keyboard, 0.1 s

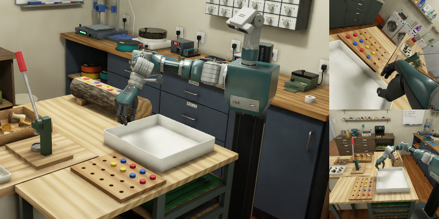R -106 671 1690, 0 100 2, -58 2 -82, 34, tips 15 22 125, 24 71 126, 6 72 126, -10 40 66, -21 39 59. Base. Camera 800, 2 34 94, 100 -6 0

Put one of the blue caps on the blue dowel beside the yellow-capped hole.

> f7 s24
